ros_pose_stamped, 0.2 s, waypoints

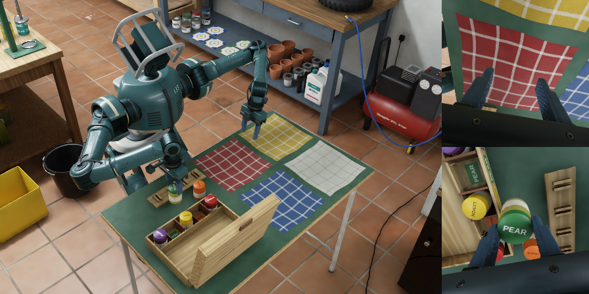R 411 -189 155, -1 1 -100, -100 0 1, 45. L 346 265 121, 0 -21 -98, 100 0 0, 60. Base. Camera 1367 -840 1333, -56 51 -65, 68 73 0
right_pose: {position: {x: 0.4112, y: -0.1893, z: 0.1552}, orientation: {x: 0.709, y: -0.705, z: -0.008, w: 0.003}}
right_gripper: {position: 0.0451}
left_pose: {position: {x: 0.3464, y: 0.2654, z: 0.1215}, orientation: {x: 0.702, y: 0.704, z: -0.074, w: 0.077}}
left_gripper: {position: 0.0598}
base: {forward: 0.0000, left: 0.0000, turn_left: 0.000}

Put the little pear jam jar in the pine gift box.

right_pose: {position: {x: 0.4352, y: -0.2139, z: 0.1564}, orientation: {x: 0.709, y: -0.706, z: -0.004, w: -0.001}}
right_gripper: {position: 0.0351}
left_pose: {position: {x: 0.3465, y: 0.2656, z: 0.1218}, orientation: {x: 0.703, y: 0.704, z: -0.074, w: 0.077}}
base: {forward: -0.0002, left: -0.0001, turn_left: 0.000}
